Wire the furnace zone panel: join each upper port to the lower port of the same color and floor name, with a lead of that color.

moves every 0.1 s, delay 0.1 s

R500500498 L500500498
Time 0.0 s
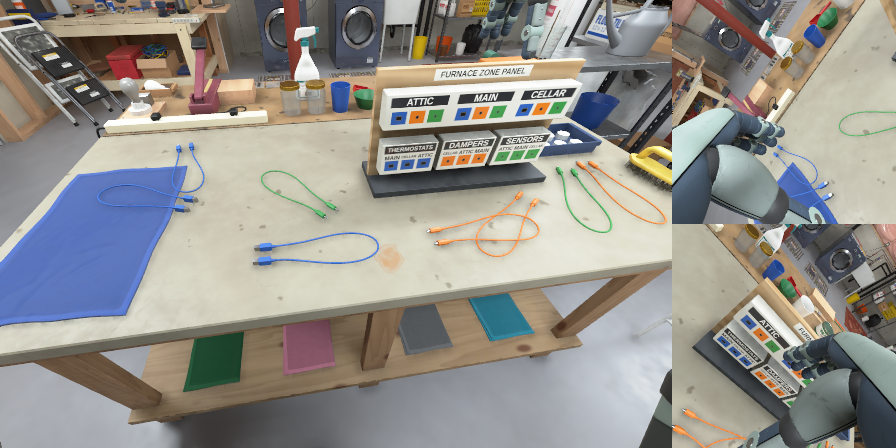C544 R550519350501600499494501600081t513490603i518589604m503590605r489590602e559511274 L447505347501600500505500400080t513510603i518411604m503411605r489410602e448509266 E497545

E490500
E465499
E432497
E402496
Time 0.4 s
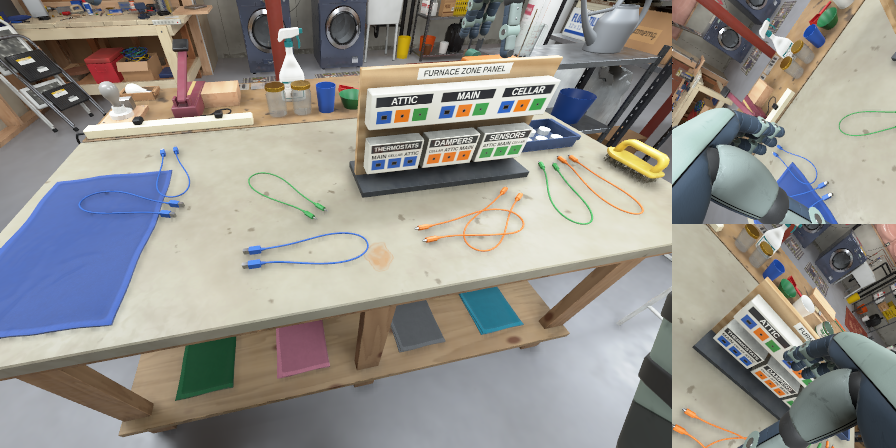C544 R540519354501600499486501599081t513490603i518589604m503590605r489590602e556511279 L438505342500600500513500401080t513510603i518411604m503411605r489410602e446509262 E493544

E386495
E387495
E408496
E441498
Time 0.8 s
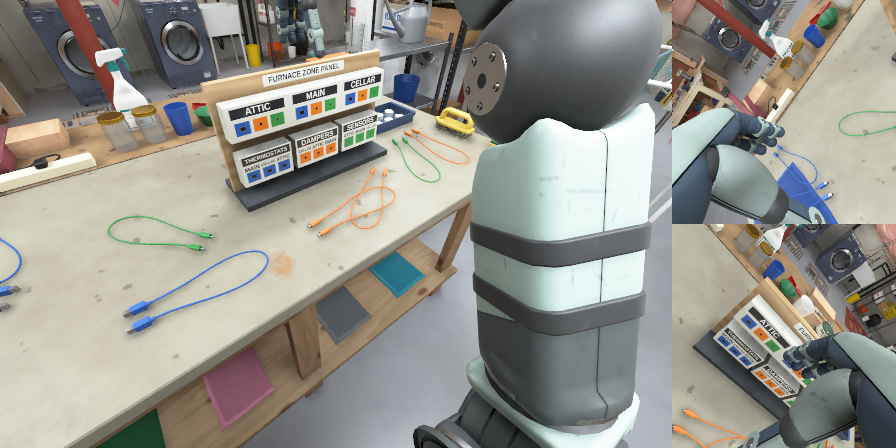C543 R479519358501600500443501582081t513490603i518589604m503590605r489590602e528511299 L394506301500600500557500418080t513510603i518411604m503411605r489410602e437510233 E466543

hold
hold
hold
hold
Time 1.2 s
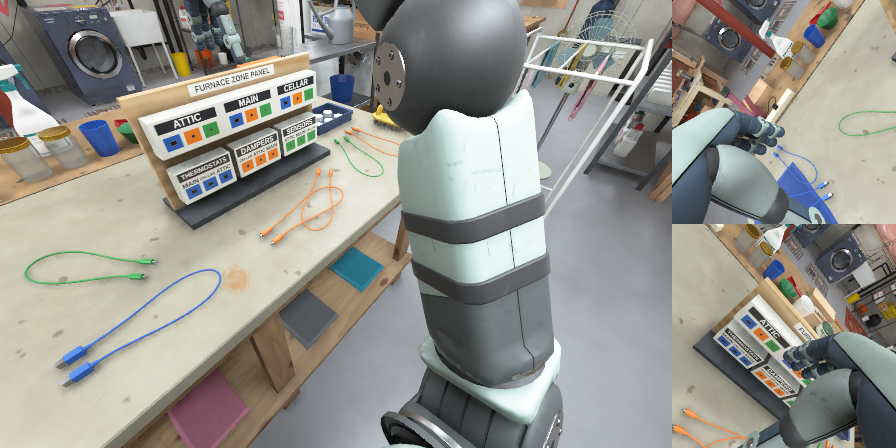C543 R461519354501600500431501572081t513490603i518589604m503590605r489590602e517511302 L385506285500600500568500427080t513510603i518411604m503411605r489410602e437510224 E457543

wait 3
Li499500500m500504500r500501500
Li498500500m500524497r500515501
Li496500500m501545480r500540492
Li496500500m501544466r502553468
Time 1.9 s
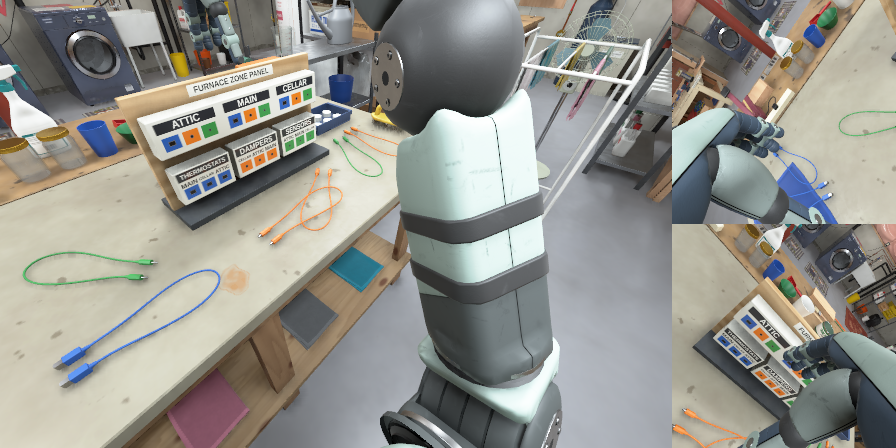C543 R460519354501600500431501572081t513490603i518589604m503590605r489590602e517511302 L384506285500600500568500427079t513510603i516411604m504427604r489420603e438510224 E457543

Lm501526463r502538454
Lm500509477r502515464
Lm501502490
Lm501501496r500500495
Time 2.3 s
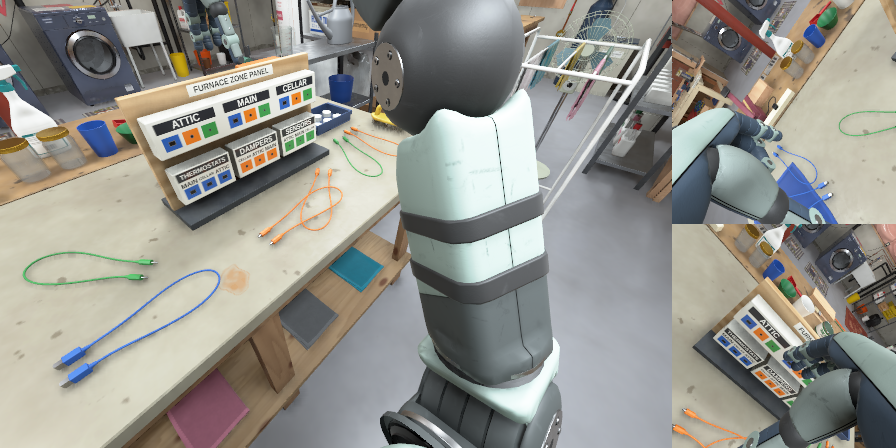C543 R460519354501600500431501572081t513490603i518589604m503590605r489590602e517511302 L384506285500600500568500427060t513511603i513412604m505463565r491467558e438510224 E457543

Lr500500498
Ri499500500m500496500r500499500 Lm500500499
Ri498500500m500476497r500485501
Ri496500500m501455480r501459492
Ri496500500m502456466r502448467
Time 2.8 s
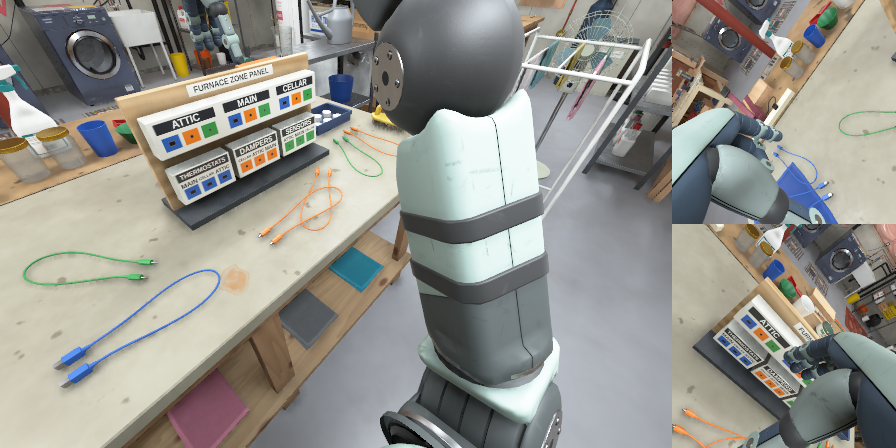C543 R460519354501600500431501572081t513490603i517589604m503581605r489586603e517511302 L384506285500600500568500427060t513511603i513412604m505463562r492466555e438510224 E457543

Rm501474463r502463457
Rm501491476r502485467
hold
Rr500499494
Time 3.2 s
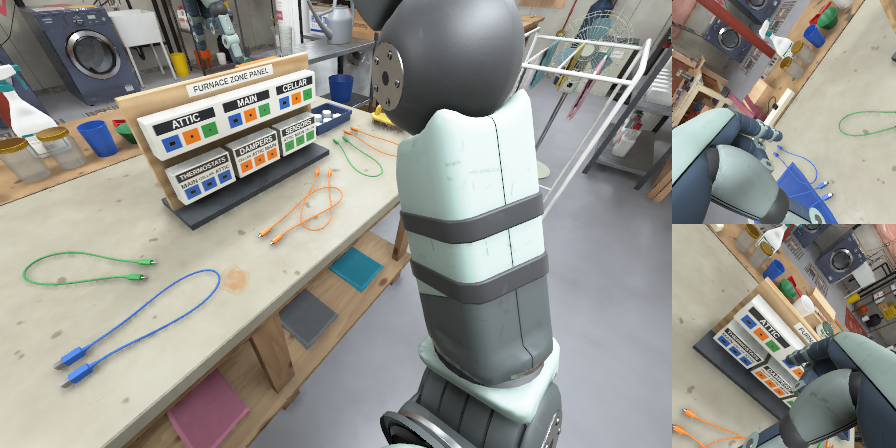C543 R460519354501600500431501572061t513490603i513588604m505538566r492534563e517511302 L384506285500600500568500427060t513511603i513412604m505463562r492466555e438510224 E457543

Rr500500496 L500500498t500499500i500502500
Rr500501497 L499503497501499499500t500495501i500505501
L498507494502497497500t500492501i500507498
R500499498 L497513490503495493500t500491498i500507493
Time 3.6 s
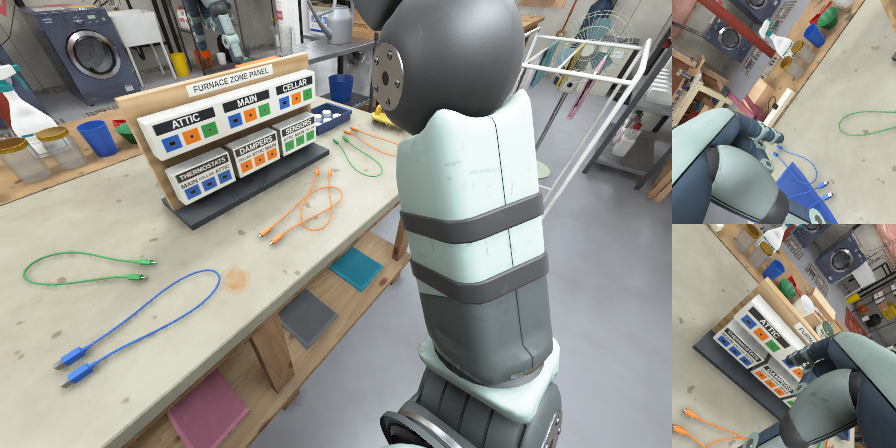C543 R460519354501600500431501572060t513489603i513588604m505537563r492533556e517511302 L384506285501600501569500427056t513509604i513417606m505463562r492466555e438509223 E457543

L496520487504493490500t500490492i500508489
L494526485505491489500t500490488i500508487
L492530482506490487500t500490489i500508492
L492532481506489486500t500490493i500504496
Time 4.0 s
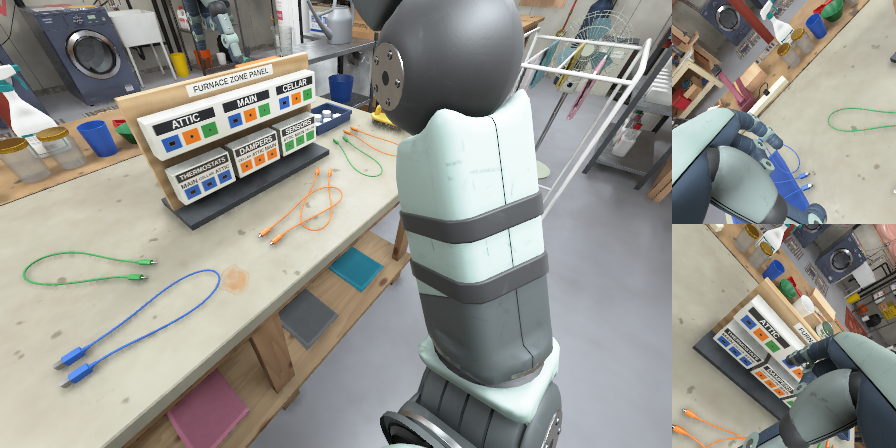C543 R460519354501600500431501572060t513489603i513588604m505537563r492534556e517511302 L382515280514599508575494435037t513495597i513429595m505463562r492466555e439506214 E457543

L492533481505489486500t500496497i500503499
L493534482504489485500t500498499i500504500
L493535482504489485500t500498500i500502500
L493536481503489486500t500490498i501508498m500500499r500500499e476510476
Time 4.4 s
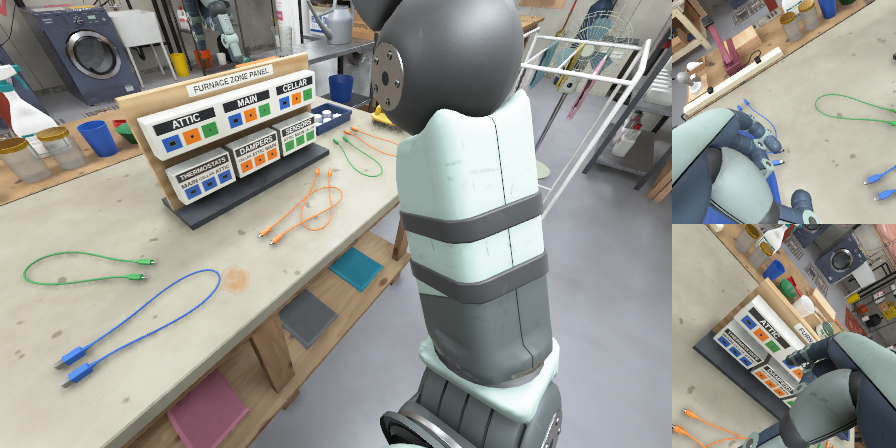C543 R460519354501600500431501572060t513489603i513588604m505537563r492534556e517511302 L380529273533592520583481447026t513488591i513434591m505463562r492466555e433506200 E457543

L493537480502489485500t500498500i500501500m500500501r500499500e473513477
L492539479501489485500t501496499i501505499m500500499r500500499
L491540478500490485500t500503501i499498501m500500501r500500501
L491541478499490485500
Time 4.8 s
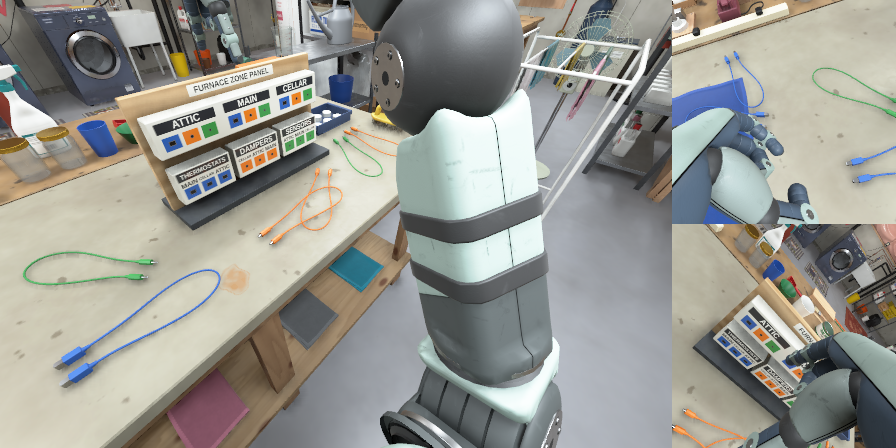C543 R460519354501600500431501572060t513489603i513588604m505537563r492534556e517511302 L376546265549582530584464460019t513483590i514439591m505463562r492466555e423511188 E457543

L492543478499490484500
L492546477498491485500t500501500i500499500
L491546476497492485500
L492542479496493487500
